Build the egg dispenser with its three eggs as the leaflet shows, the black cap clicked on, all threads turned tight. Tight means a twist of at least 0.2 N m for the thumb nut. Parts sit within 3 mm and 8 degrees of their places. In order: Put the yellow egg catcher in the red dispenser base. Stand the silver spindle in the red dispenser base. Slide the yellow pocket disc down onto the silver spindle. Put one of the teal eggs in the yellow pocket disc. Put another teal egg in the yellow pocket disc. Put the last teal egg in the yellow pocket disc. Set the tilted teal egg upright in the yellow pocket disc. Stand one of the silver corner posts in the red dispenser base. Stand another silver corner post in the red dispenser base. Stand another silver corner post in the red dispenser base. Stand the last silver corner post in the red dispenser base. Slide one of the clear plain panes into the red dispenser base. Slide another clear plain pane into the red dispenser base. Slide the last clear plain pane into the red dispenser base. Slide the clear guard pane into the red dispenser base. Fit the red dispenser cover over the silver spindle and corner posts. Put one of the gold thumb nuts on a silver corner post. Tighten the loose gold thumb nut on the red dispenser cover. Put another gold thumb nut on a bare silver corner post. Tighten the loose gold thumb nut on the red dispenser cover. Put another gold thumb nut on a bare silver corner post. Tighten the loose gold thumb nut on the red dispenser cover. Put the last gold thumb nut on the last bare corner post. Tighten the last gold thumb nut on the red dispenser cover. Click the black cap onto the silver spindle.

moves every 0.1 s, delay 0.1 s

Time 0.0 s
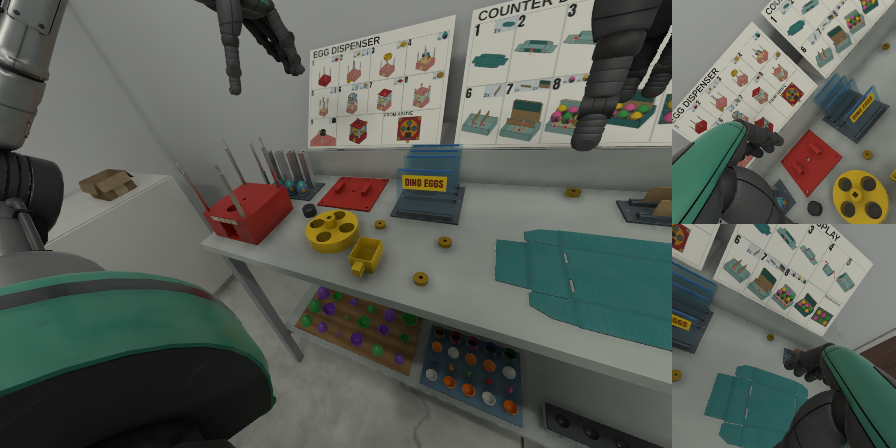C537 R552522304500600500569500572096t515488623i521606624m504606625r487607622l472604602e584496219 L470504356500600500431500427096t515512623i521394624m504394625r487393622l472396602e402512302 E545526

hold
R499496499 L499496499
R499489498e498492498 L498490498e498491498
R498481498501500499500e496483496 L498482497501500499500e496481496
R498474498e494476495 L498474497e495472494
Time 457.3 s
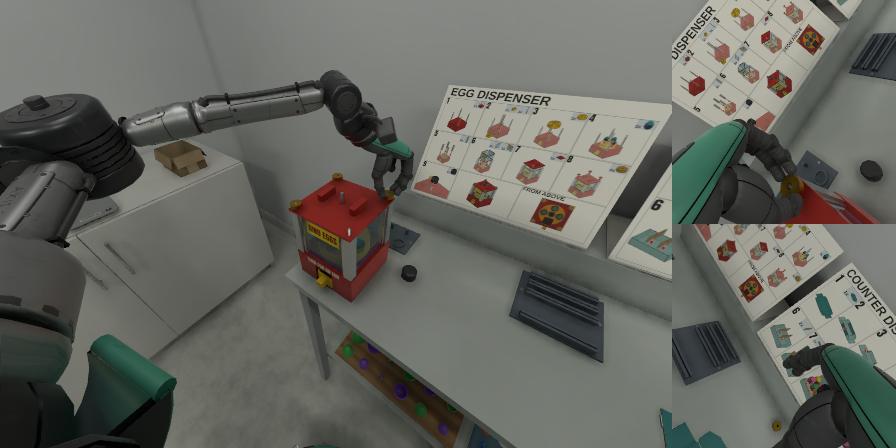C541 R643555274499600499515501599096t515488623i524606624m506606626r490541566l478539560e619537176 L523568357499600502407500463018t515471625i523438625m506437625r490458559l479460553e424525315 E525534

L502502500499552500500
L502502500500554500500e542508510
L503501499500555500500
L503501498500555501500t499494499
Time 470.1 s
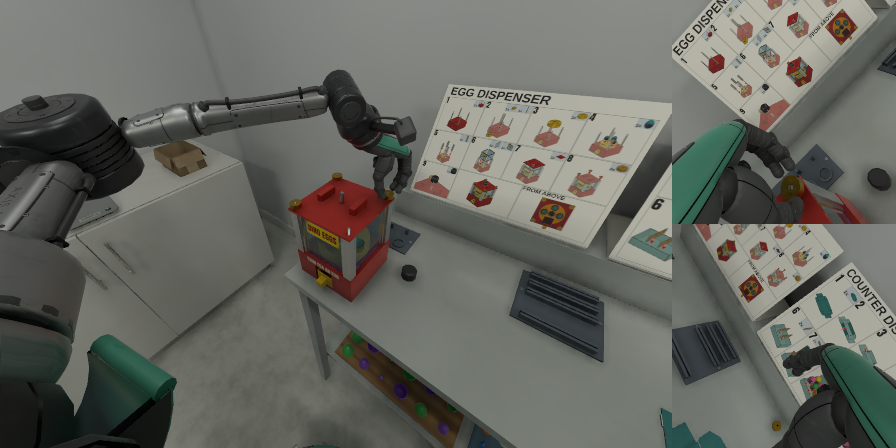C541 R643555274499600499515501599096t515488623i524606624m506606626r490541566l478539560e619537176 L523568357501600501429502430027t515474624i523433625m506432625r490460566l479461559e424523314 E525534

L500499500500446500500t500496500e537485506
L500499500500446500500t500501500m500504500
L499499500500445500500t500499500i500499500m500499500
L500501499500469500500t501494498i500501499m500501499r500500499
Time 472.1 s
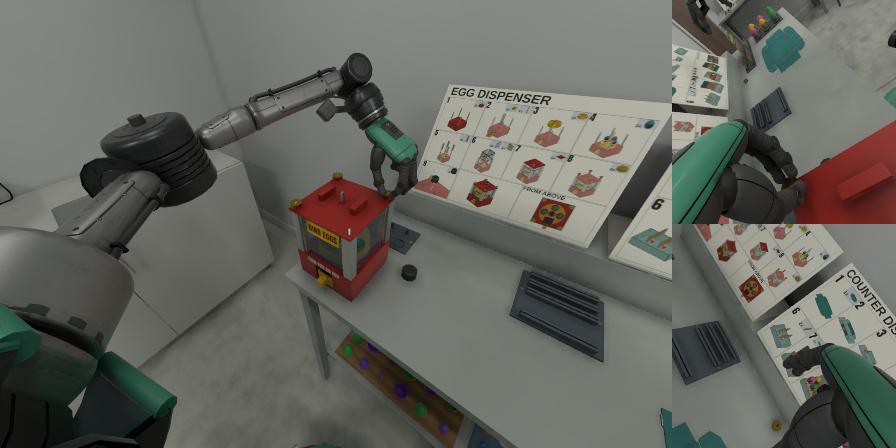C541 R643555274499600499515501599096t515488623i524606624m506606626r490541566l478539560e619537176 L523568356500600503425498566006t526462622i523442624m506439624r490458558l478459552e446531320 E525534

L503501500499534500500t489513503i500491501m500493501r500501504l500501503
L503501500t488514503i500492501m500492502r500503504l501502504
L502501500500503500500t485515503r500502504l501502503
Lt487511501m500499500r500501503
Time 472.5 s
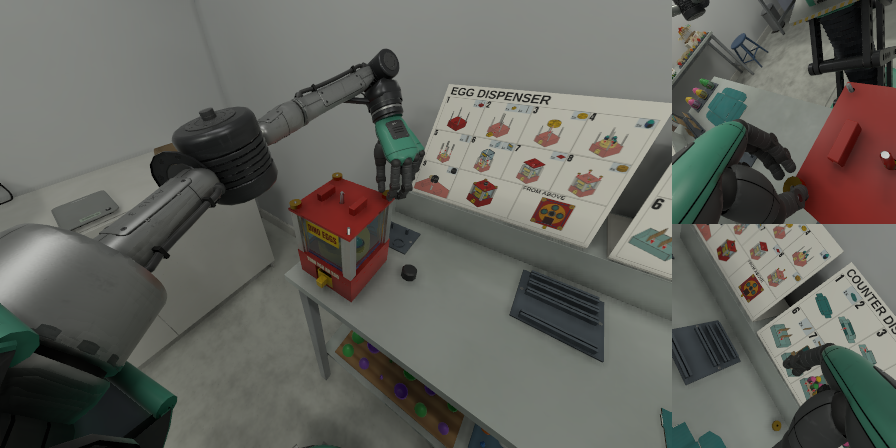C541 R643555274499600499515501599096t515488623i524606624m506606626r490541566l478539560e619537176 L523568356501600502464499593020t523468623i523434625m506434625r490459562l478460556e465530318 E525534

Lt491506500
Lt498500500r500499501l500499501
Lt503496500
Lt504496500
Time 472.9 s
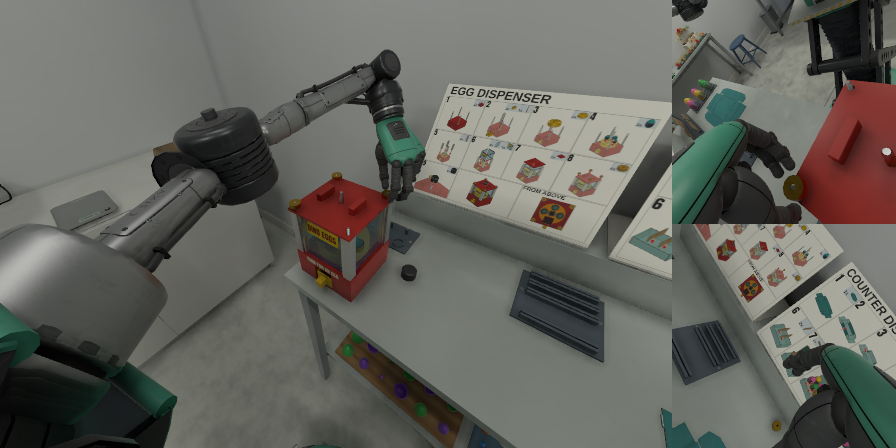C541 R643555274499600499515502599096t515488623i524606624m506606626r490541566l478539560e619537176 L523568356501600502465499594031t510479624i523432625m506432625r490460565l479462559e465530318 E525534

L500499499t503497500
Lt502498500
hold
Lt502497499
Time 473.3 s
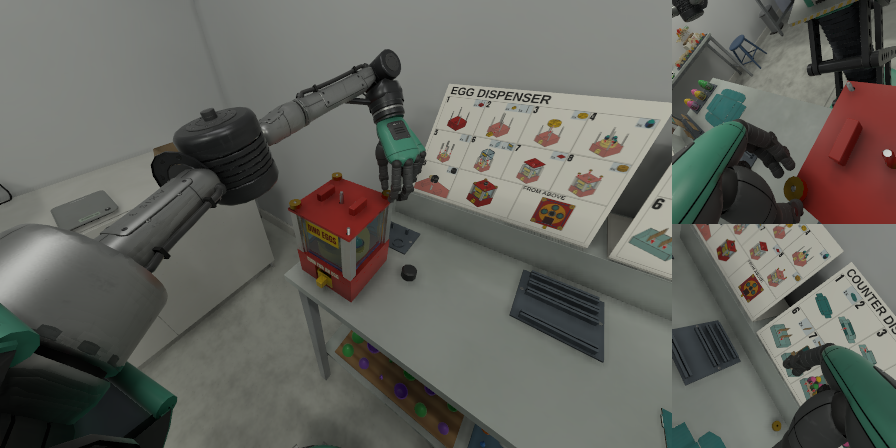C541 R643555274499600499515501599096t515488623i524606624m506606626r490541566l478539560e619537176 L523568356501600502465499594028t514476625i523432625m506432625r490460566l479461559e465530318 E525534

hold
L500500500500488500500t502499499i500498500m500498500e482499503
L500500500500467499500
L499500500500451499500t502500500
L498499500500446498500e434502501
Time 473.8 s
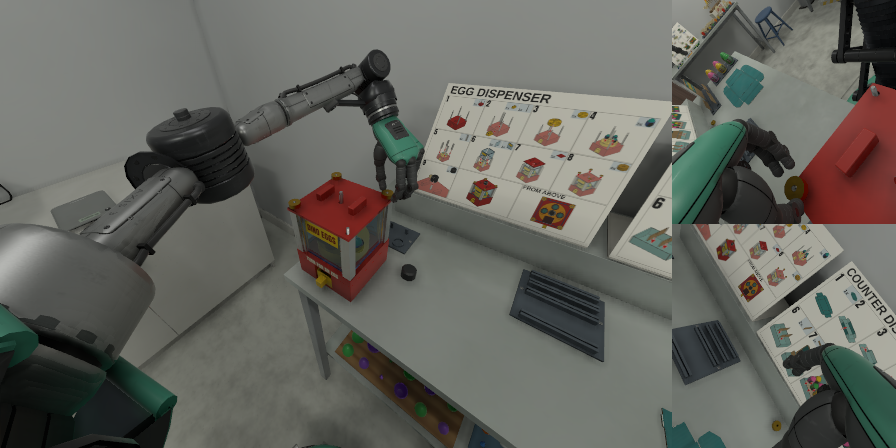C541 R643555274499600499515502599096t515488623i524606624m506606626r490541566l478539560e618537176 L523568356500600502438498579031t515476624i523430625m506431625r490460566l479461559e456530319 E525534

L499499500500445498500
L500499500499444498500
L501499500500446497500t499500500e457488489
L500499500500449497500
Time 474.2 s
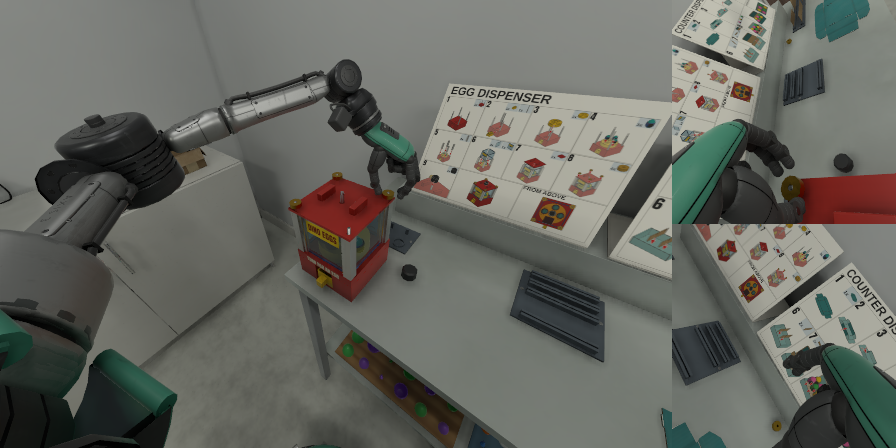C541 R643555274499600499515501599096t515488623i524606624m506606626r490541566l478539560e619537176 L523568356499600502401499510030t517476624i523430625m506430625r490460566l479461559e432530317 E525534

L500499500500452498500
L499500500500453498500
L500498500501455498500
L500498500501469499500
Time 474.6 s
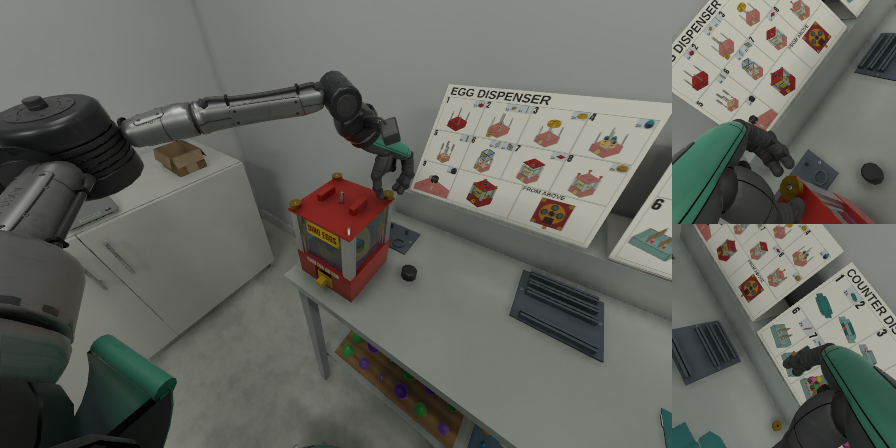C541 R643555274499600499515502599096t515488623i524606624m506606626r490541566l478539560e619537176 L523568356500600501413501451030t516476624i523430625m506430625r490460566l479461559e423524314 E525534

hold
L500500500500498500500
hold
hold
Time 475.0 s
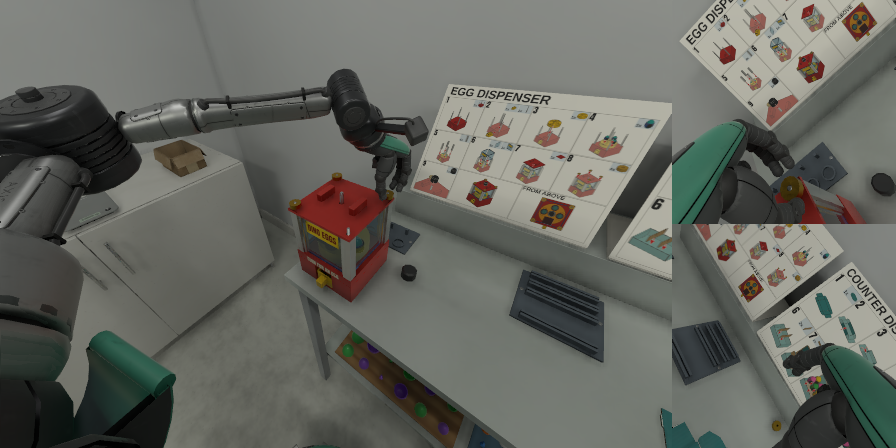C541 R643555274499600499515501599096t515488623i524606624m506606626r490541566l478539560e619537176 L523568356501600502430502429030t516476624i523430625m506430625r490460566l479461559e423522314 E525534

L498501500499500501500
L497503500498500501500t499499500i500502500m500502500
L498502500498500500500t499496500i500505500m500504500
Lm500504500
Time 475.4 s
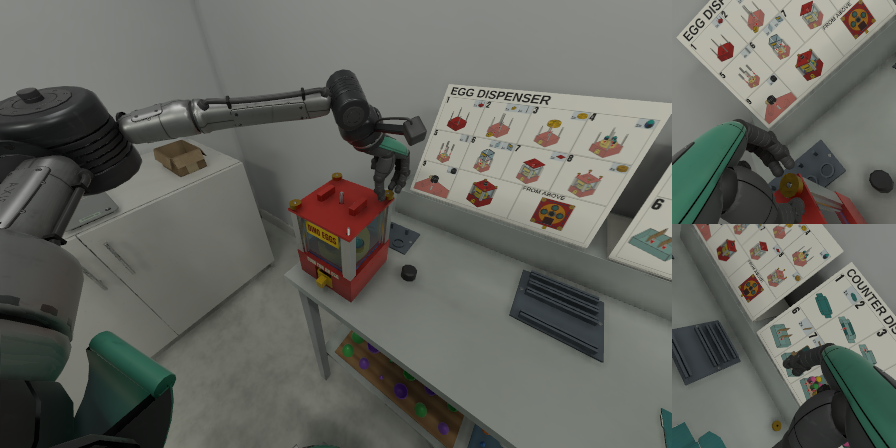C541 R643555274499600499515501599096t515488623i524606624m506606626r490541566l478539560e619537176 L522569356501600500430500429029t515475624i523431625m506431625r490460566l479461559e423522314 E525534

Lt500496500i500505500m500504500
Lt500496500i500505500m500504500
Li500505500m500505500
Lt500496499i500502499m500502499
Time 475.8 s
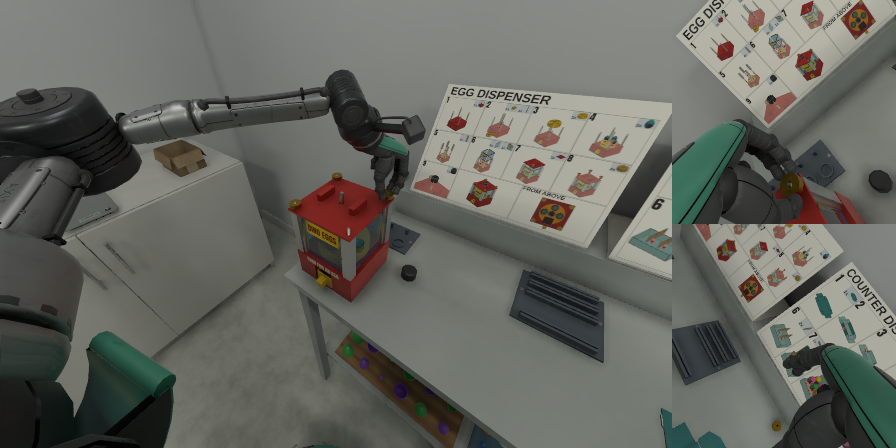C541 R643555274499600499515501599096t515488623i524606624m506606626r490541566l478539560e619537176 L522569356501600500430500429021t515471624i524436626m506435625r490460566l479461559e423522314 E525534

Lt502483495i499508497m500507497r500500498l500500498
Lt503472489i498513495m500512494r500500497
Lt504468486i497516494m499515493r500500497l501500497
Li497517494m499516493r500500497
Lt504476489i498512495r500500497l501499498
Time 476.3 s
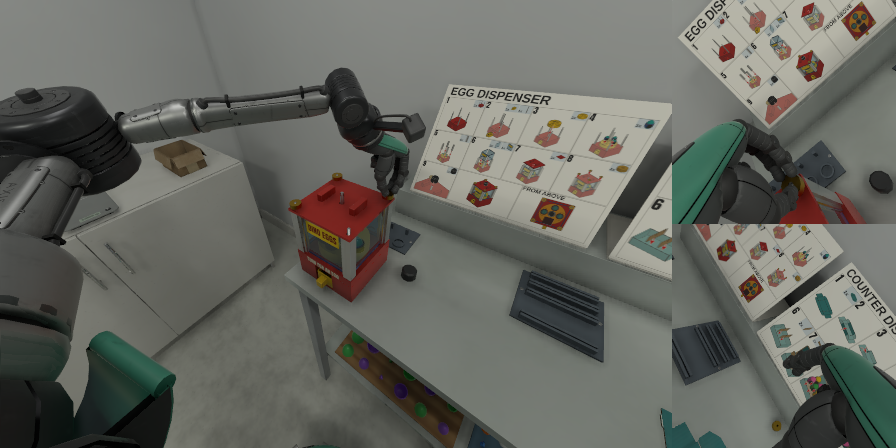C541 R643555274499600499515501599096t515488623i524606624m506606626r490541566l478539560e619537176 L522568356501600500430501429009t515463622i523441624m506437625r490460563l479461557e423522314 E525534

Li498513495r500500497l500500498
Lr500500497l500500498
Ll500500498
L499503499500501501500r500499497l500499498
L500503499500509501500e497500499
